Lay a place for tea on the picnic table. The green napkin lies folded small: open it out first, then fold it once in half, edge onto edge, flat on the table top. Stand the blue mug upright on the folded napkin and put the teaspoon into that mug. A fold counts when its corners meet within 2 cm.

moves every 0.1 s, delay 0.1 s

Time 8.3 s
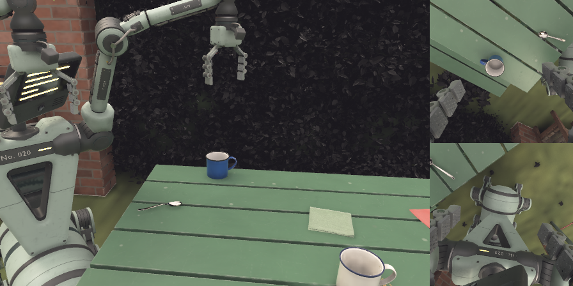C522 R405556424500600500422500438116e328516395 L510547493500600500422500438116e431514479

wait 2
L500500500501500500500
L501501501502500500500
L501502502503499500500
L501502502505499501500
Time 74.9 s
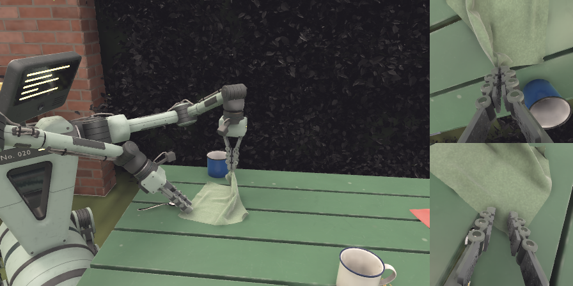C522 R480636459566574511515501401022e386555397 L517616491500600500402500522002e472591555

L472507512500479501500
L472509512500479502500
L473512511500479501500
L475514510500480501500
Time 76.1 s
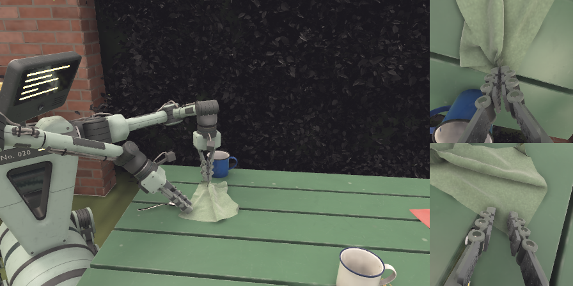C522 R480636459566574511515501401022e386555397 L497632499500600500408500462002e458596570

L505505498
hold
hold
hold
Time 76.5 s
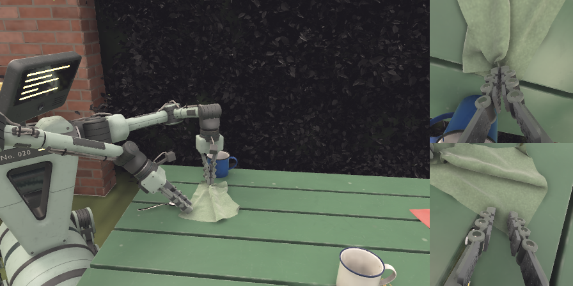C522 R480636459566574511515501401022e386555397 L498634499500600500408500462002e458595570

L494497505
L488495510
L486497511500504500500
L488499508500507501500e489498509
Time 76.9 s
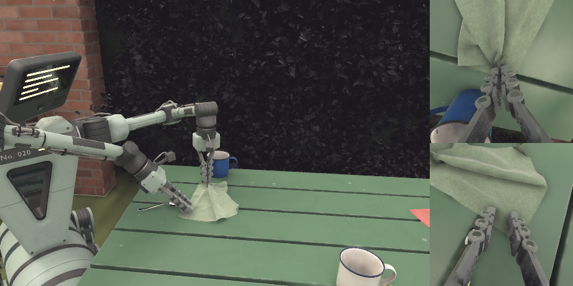C522 R480636459566574511515501401022e386555397 L494632502501600500407500464002e454596573

L493500505
hold
hold
hold
L495501497500493500500
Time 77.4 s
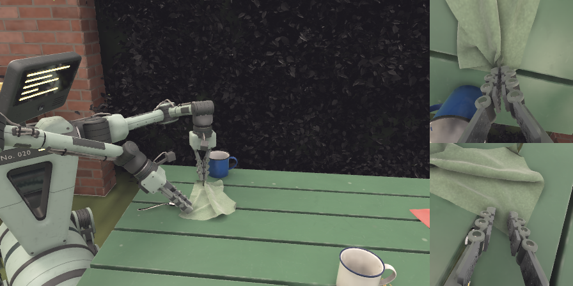C522 R480636459566574511515501401022e386555397 L492632503500600500405500468002e452595574

L491501494500486500500
L490503494500486500500
L492505495500489500500
L496504498500494500500
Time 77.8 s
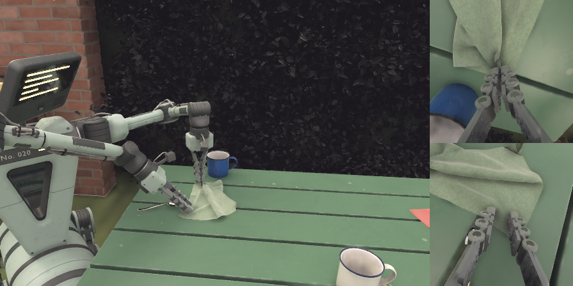C522 R480636459566574511515501401022e386555397 L488633501500600500412500452002e452595574

L499501499
L500500500
hold
R499501500 L500500500500500500534
R496490500
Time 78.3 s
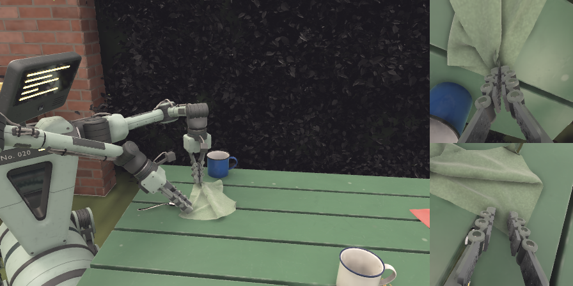C522 R480636459566574511515501401022e386555397 L488634501500600500414500449002e452595574

R494477499
R491470496 L500500500
R488471491499501500500
R481473483500504501500
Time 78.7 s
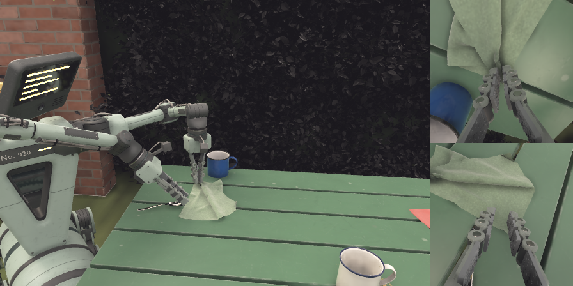C522 R476625457566575510515500401022e381549394 L488634500500600500414500449018e452595574

R474473473500507502500 L500498500
R469474464500508502500e464477480 L501486499
R466476460499509502500 L504475497500501500500e510494494
R464477458499510503500 L515477486500509500500
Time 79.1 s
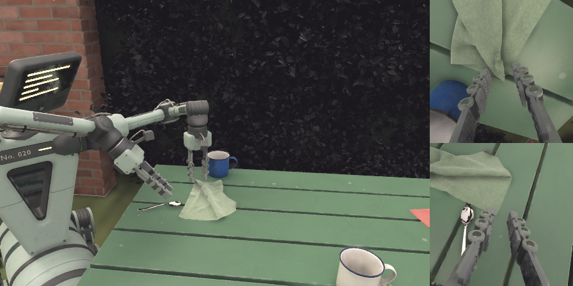C522 R463613443565576502503500400022e366539385 L489628500500600500414500450036e454594573

R464477458500510503500 L529485474500518500500
R464479457500511504500 L539493465500524500500
R462480458500512505500 L544497461500527499500
R462482458501514506500e457492489 L545502460500526499500
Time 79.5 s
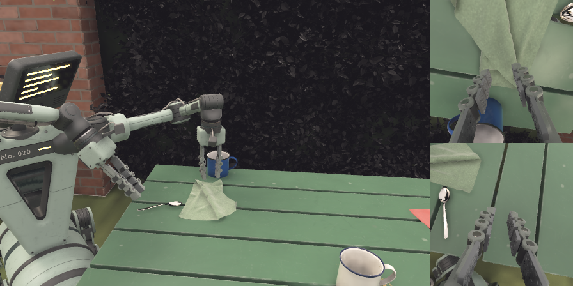C522 R449604427562579493489500401022e351535378 L501623488499600500403499476036e465592563

R462484456501516507500e458493492 L543505461500523499500
R462487457501517507500e462496493 L535506469500518499500
R464488460502517507500e466498494 L525504478499513499500
R471491469502514506500e474499496 L513502489499507498500
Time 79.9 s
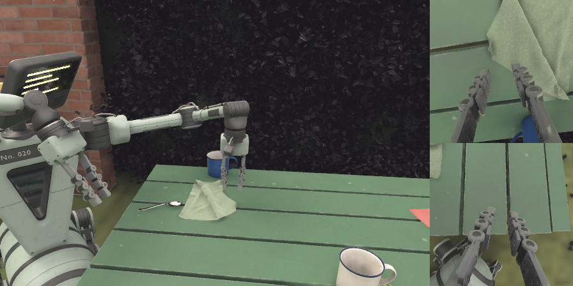C522 R432598409552584482467500406022e332533374 L518625473498600500400498507036e479591545

R480494478500510504500e483499498
R490498488e493499500
R497500496500502501500e499499501
L501501500500500500500
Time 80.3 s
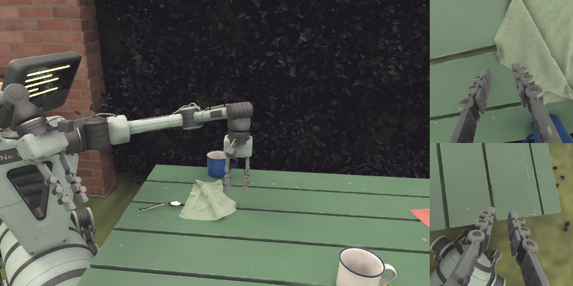C522 R425595401545586477456500410022e324533372 L520625472500600500401500511036e480591542

hold
L500500500
L500501499
L500505491
L500510483
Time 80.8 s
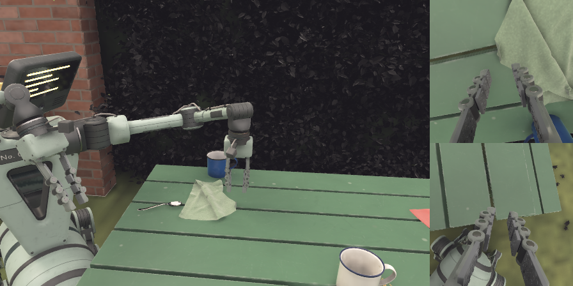C522 R425595401545586477455500410022e324533372 L520626471500600500401500511036e480591542

L500514487
L499516495
L499516499
R500500500 L500515500
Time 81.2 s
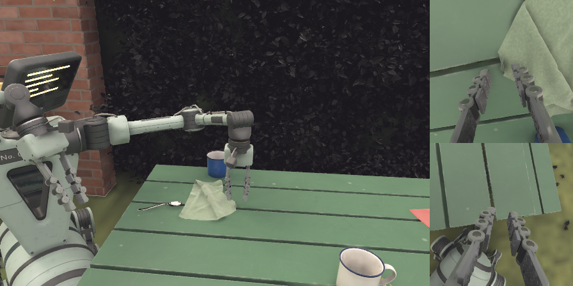C522 R425595401545586477455500410022e324533372 L520632466500600500401500511036e481592539

L500509500
hold
hold
L500500500500500500464
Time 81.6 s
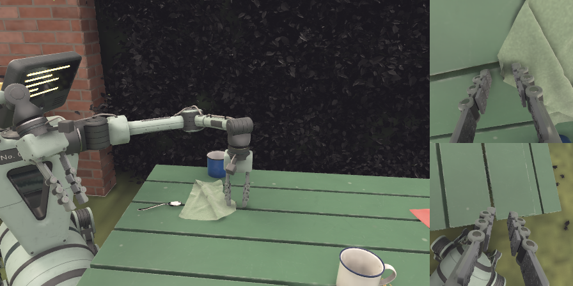C522 R425595401545586477455500410022e324533372 L520635466500600500401500511036e481593540

hold
hold
hold
hold
hold
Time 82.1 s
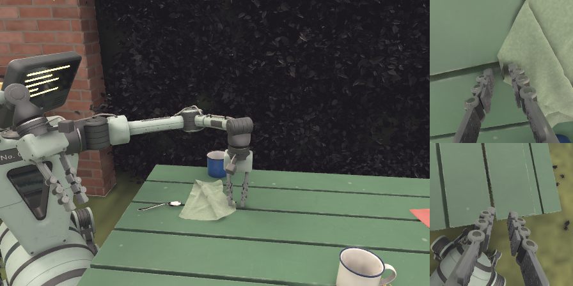C522 R425595401545586477455500410022e324533372 L520635466500600500401500511013e481593540

hold
hold
hold
hold
L494486498500496500500
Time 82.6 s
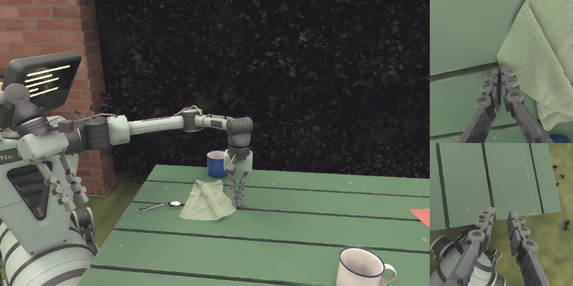C522 R425595401545586477455500410022e324533372 L520635466500600500401500511002e481593540

L487472495500493500500
L481468493500490500500
L477473492500488500500e501492495
L472478491500487501500
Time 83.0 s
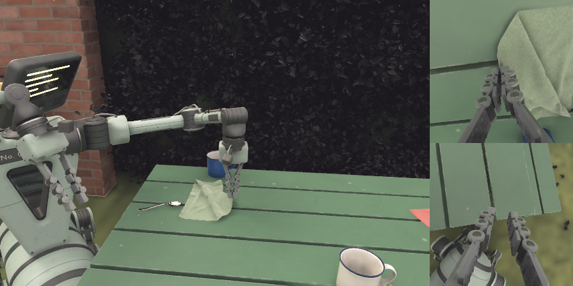C522 R425595401545586477455500410022e324533373 L514624464500600499400500499002e482590538

L468483489500485501500
L466491488500484501500
L465497488501484501500
L465504488500484501500
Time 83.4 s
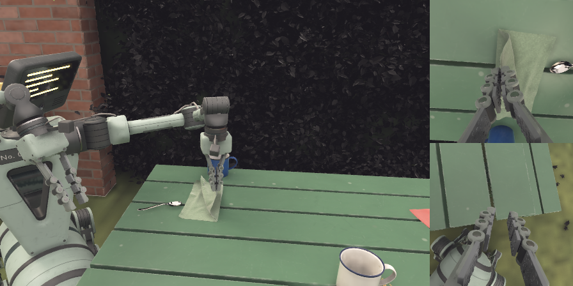C522 R425595401545586477455500410022e324533373 L501618460501600500402500479002e482589537

L466510488500484501500
L469517489500485501500
L473521490500487501500
L480522493500491501500
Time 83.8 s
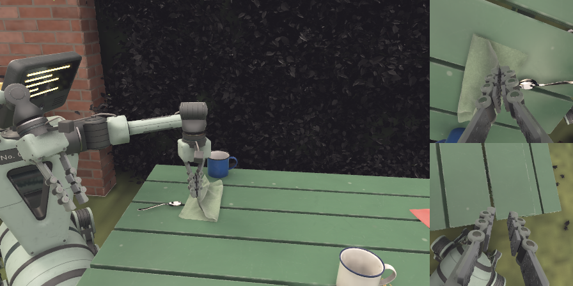C522 R425595401545586477455500410022e324533373 L485624454500600500411501455002e483590535

L487520495499494501500
L491518497499494500500
L493517498500495500500
L496511499
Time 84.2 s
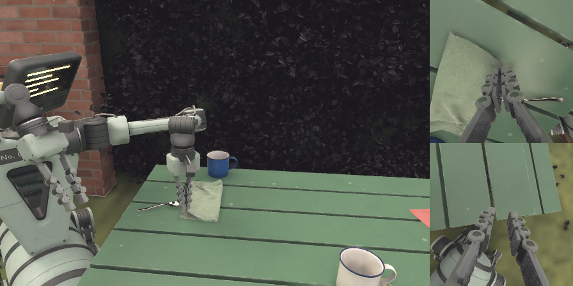C522 R425595401545586477455500410022e324533372 L479632452500600500416500446001e483592535

hold
hold
hold
L500499499500499500529
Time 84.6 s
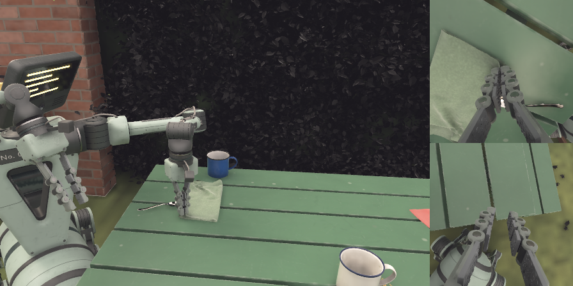C522 R425595401545586477455500410022e324533372 L479634452500600500416500445001e483592535

hold
L500500500
hold
hold
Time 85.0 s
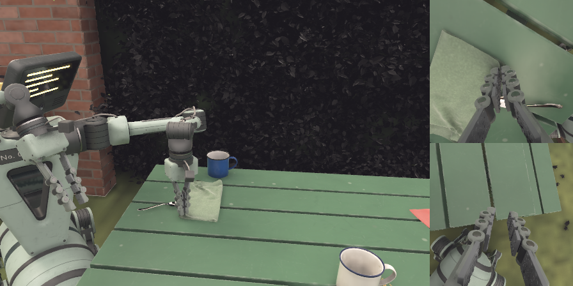C522 R425595401545586477455500410022e324533372 L479634452500600500417500444011e483592535

hold
hold
hold
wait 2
R500498500 L500498500e499495501
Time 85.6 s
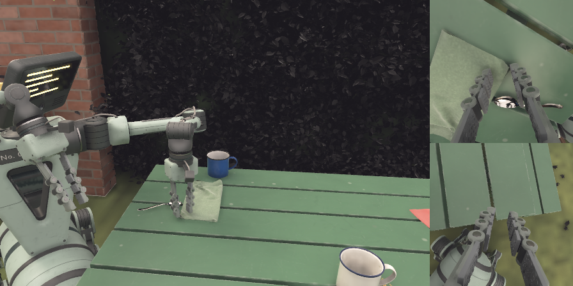C522 R425595401545586477455500410022e324533373 L479634452500600500417500444031e483592535

R500491500e500491500 L500491500e500488501
R500483500e500483500 L500483500e500482501
R500477500e500479500 L500477500e500479500
R500474500e499478501 L500474500e500478499
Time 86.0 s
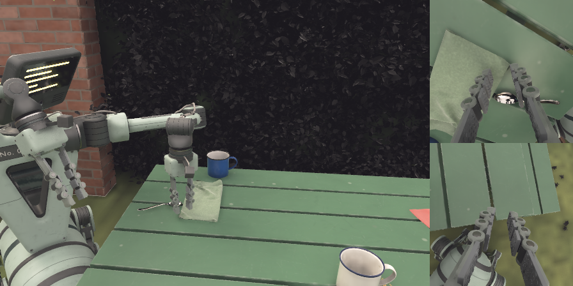C522 R425590401545586477455500410022e324526373 L479628452500600500417500444031e483585535

R500476500e499479501 L500476500e500479499
R500479500e500480500 L500479500e500480500
R500482500e501481499 L500483500e500480501
R500489500e501483499 L500489500e499483502
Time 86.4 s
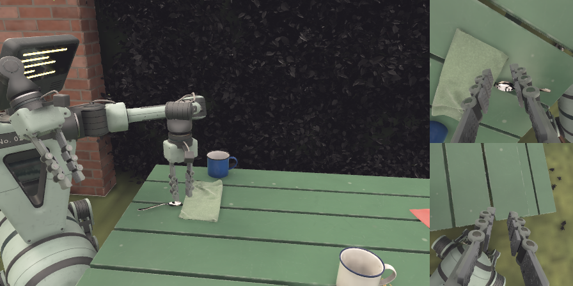C522 R425580401545586477456500410022e324517373 L479618452500600500417500444031e483576535

hold
hold
hold
L500499500
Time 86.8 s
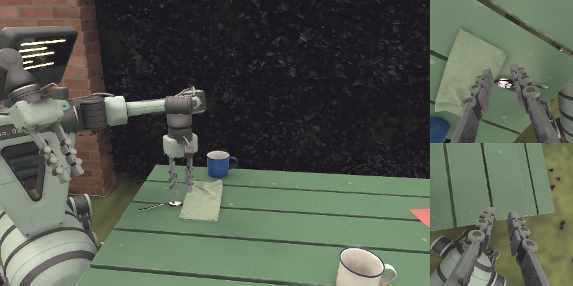C522 R425578401545586477455500410022e324515373 L479617452500600500417500444031e483574535

hold
L503498507500497500540
L508495522500489500540
L513491537500482500540
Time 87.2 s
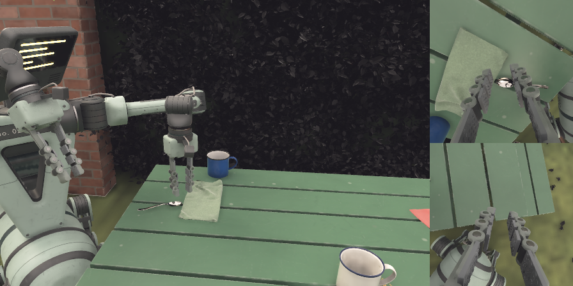C522 R425578401545586477455500410022e324515373 L479616453500600500418500443031e483574536

L517489547500477500540
L519489552500474500540
L520490554500473500540
L521492555501475500540
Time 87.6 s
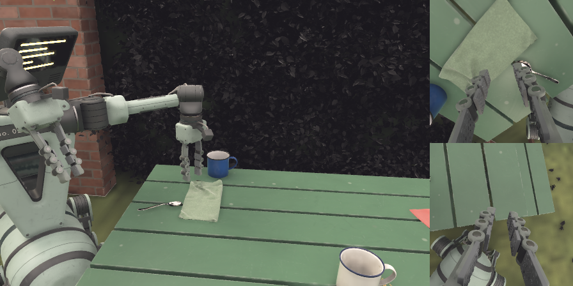C522 R425578401545586477455500410022e324515373 L486612473500600499441499419046e473574554

L521496556501477500540
L521498555501479500540e469503531
L520500555501480500529
L520502554501481500500e468493523
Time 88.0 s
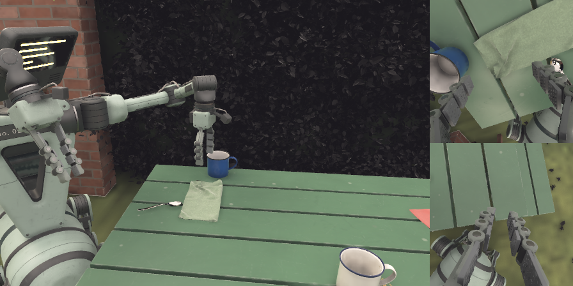C522 R425578401545586477456500410022e324515373 L496610500500600499477499403108e455575572

L519503552501482500500e468480521
L517502545501485500500e474478515
L513501533501489499500e484490509
L508501520501494499500e491497505
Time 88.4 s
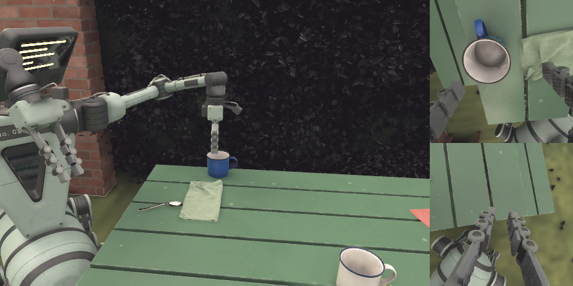C522 R425578401545586477455500410022e324515373 L504611521499600500502500400116e444569579

L503501508
hold
hold
L500500499500500500500
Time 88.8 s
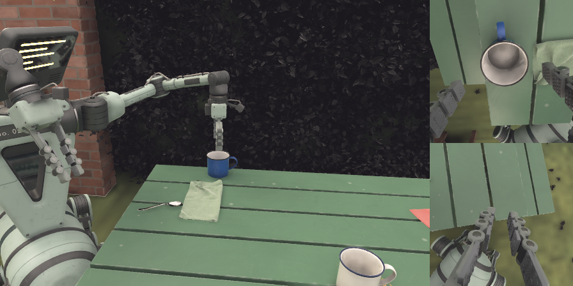C522 R425578401545586477455500410022e324515373 L505611525500600500506500400116e443568580

L500506499
L501519498
L501528498
L500530498
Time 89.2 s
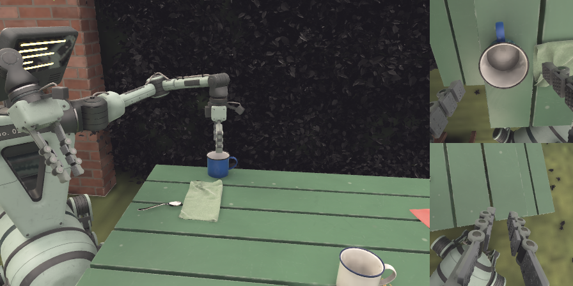C522 R425578401545586477455500410022e324515373 L506616524500600500506500400116e443568580

L500527499
L500524500
L500518500
L500508500
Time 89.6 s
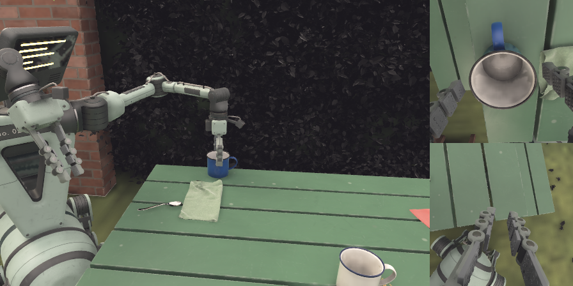C522 R425578401545586477455500410022e324515373 L506628524500600500506500400116e442567580

L500502500
hold
hold
L500499500500500500460
L500499500500500500460
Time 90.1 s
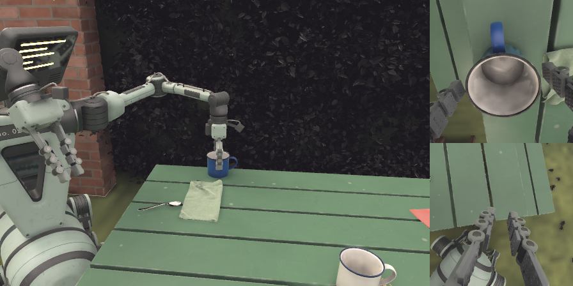C522 R425578401545586477455500410022e324515373 L506629524500600500506500400116e442567580

L500500500500500500460
L500500500500500500460
L500500500500500500465
hold
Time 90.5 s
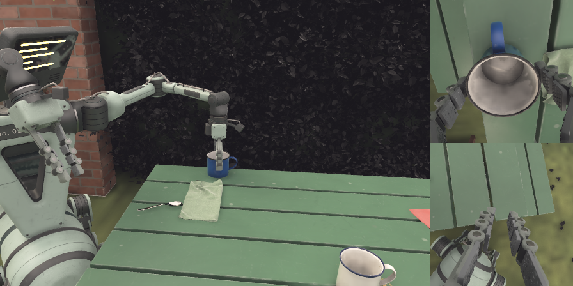C522 R425578401545586477455500410022e324515373 L506629524500600500506500400086e442567580

hold
hold
hold
hold
L500482499e501504500
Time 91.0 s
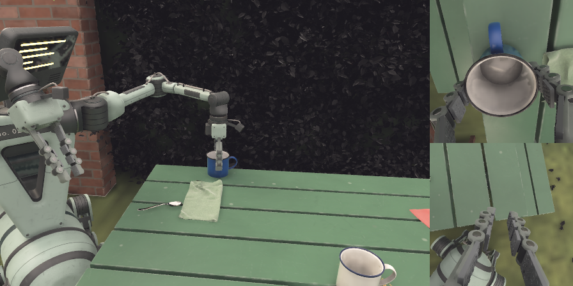C522 R425578401545586477455500410022e324515373 L506629524500600500506500400084e442567580

L499465495e505505498
L494465477
L489476458
R500501499 L486489446
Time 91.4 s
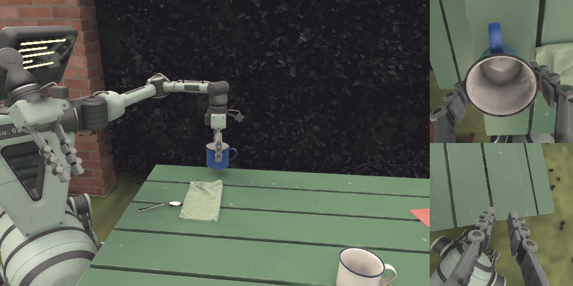C522 R425578401545586477455500410022e324515373 L504617517500600500506500400084e448569577

L485496442
L484499441
L485500442
L486502446
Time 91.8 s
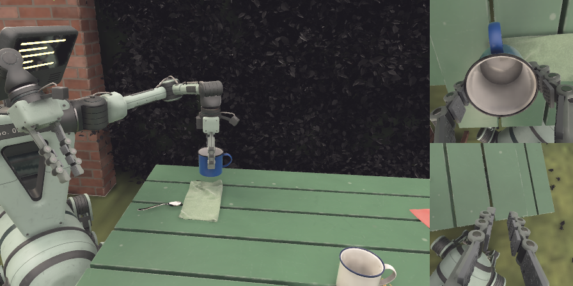C522 R425578401545586477455500410022e324515372 L498615495500600501506501400084e460570568

L487506452
L491515467
L496523483
L499524495
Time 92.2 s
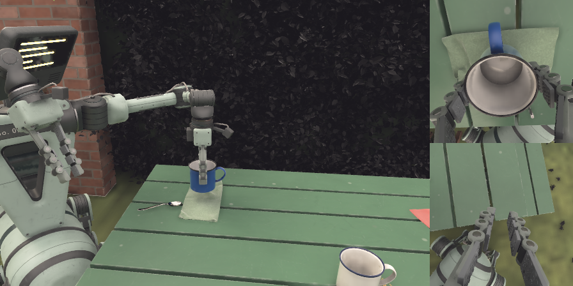C522 R425578401545586477455500410022e324515372 L493620474500600501505501400084e472574555

L500520500
L500514501
L500509501
L500504500
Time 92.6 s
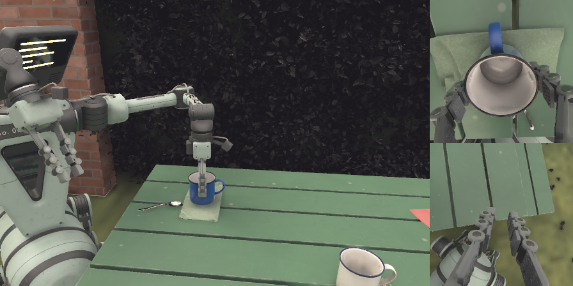C522 R425578401545586477455500410022e324515372 L492628473500600500506500400084e472574556

hold
hold
L500500500500500500531
hold
hold
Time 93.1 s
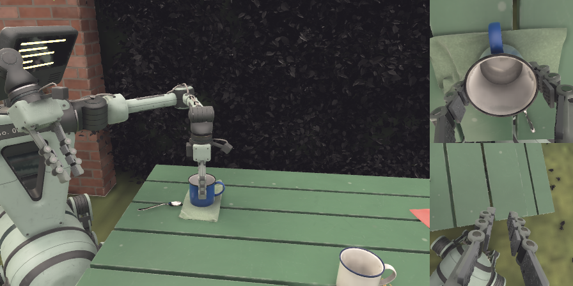C522 R425578401545586477455500410022e324515372 L492629473500600500506500400084e472574556

hold
hold
hold
hold
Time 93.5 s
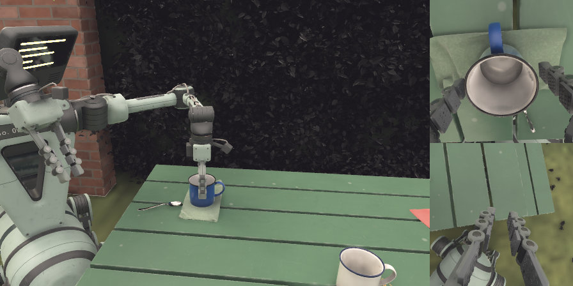C522 R425578401545586477455500410022e324515372 L492629473500600500506500400114e472574556

hold
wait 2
L487495499
L473490498
L467487498
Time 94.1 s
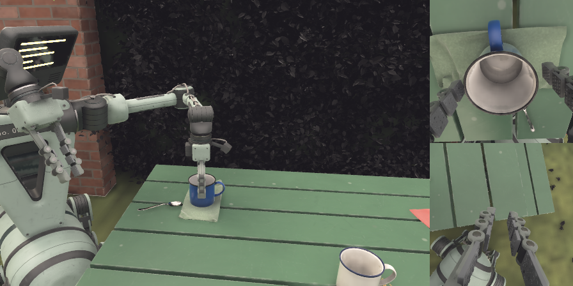C522 R425578401545586477455500410022e324515372 L490628473500600500506500400116e471574556

L466489496500499500500
L463493493500496502500
L460497489500494503500
L460500485499492504500
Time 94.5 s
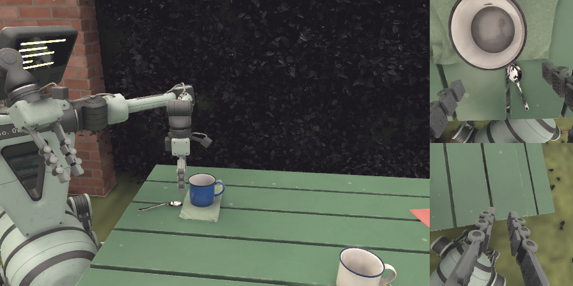C522 R425578401545586477455500410022e324515372 L473623471499600500510500400116e473574554

L461502484499492505500
L466502486500493504500
L475502490500494503500
L487501494
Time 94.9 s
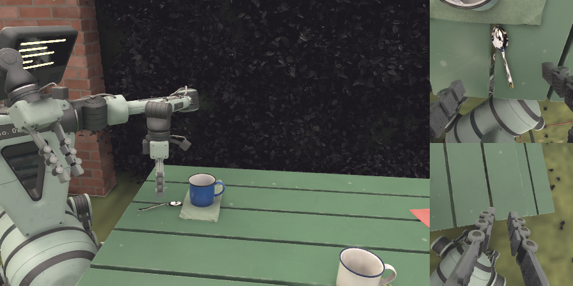C522 R425578401545586477455500410022e324515372 L457624464495600499521500402116e478577547

L496500498
hold
hold
L500507499500500500460
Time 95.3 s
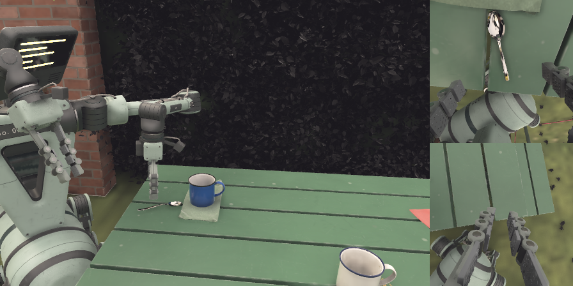C522 R425578401545586477455500410022e324515372 L455624464494600499522500403116e478577546

L500514499500501500460
L499516499500501500460
L499515499
L500515499
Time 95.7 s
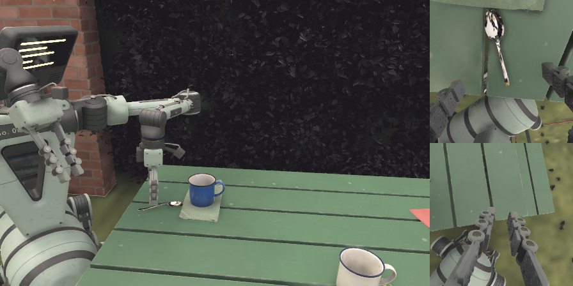C522 R425578401545586477455500410022e324515372 L455630463494600499522500402111e478578546

L500515500500500500460
L500513500500500500460
L500510500499500500460
L500506500499500500460
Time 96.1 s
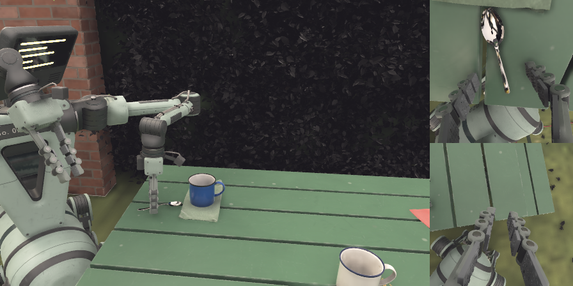C522 R425578401545586477455500410022e324515372 L455636463493600498522500402076e477578547

L500502500500500500460
L500500500500500500460
hold
hold
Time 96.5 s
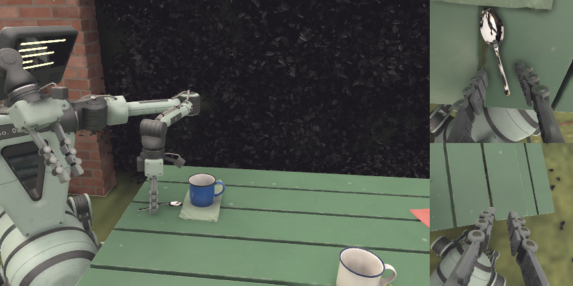C522 R425578401545586477455500410022e324515372 L455636463493600498522500402040e477578547

hold
hold
L500501499500500500490
L500501499500500500490
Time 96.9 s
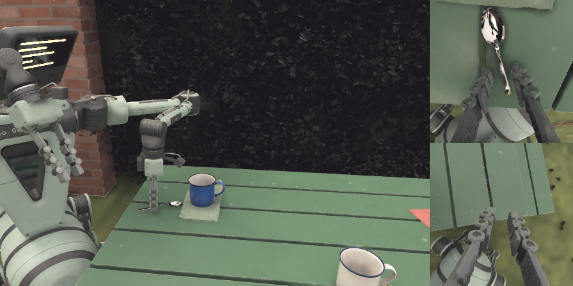C522 R425578401545586477455500410022e324515372 L455636463493600499522500402030e477578547

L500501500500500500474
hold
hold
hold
